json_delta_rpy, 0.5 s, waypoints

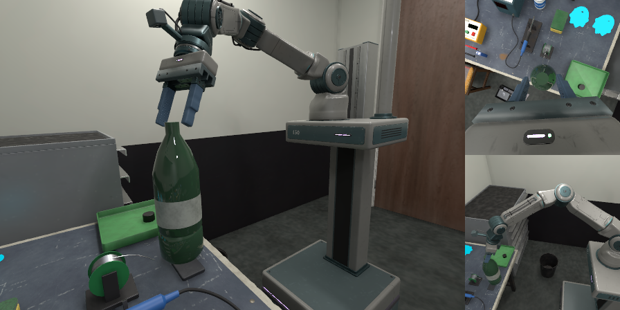R 762 147 1024, 39 17 -90, 41 -91 0, 56. Camera 910 553 1028, -55 -82 -18, -82 56 -4

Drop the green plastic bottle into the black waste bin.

{"arm": {"position": {"x": 4.5, "y": 2.8, "z": -10.6}, "rotation": {"roll": 0.0, "pitch": -0.1, "yaw": 0.0}}}
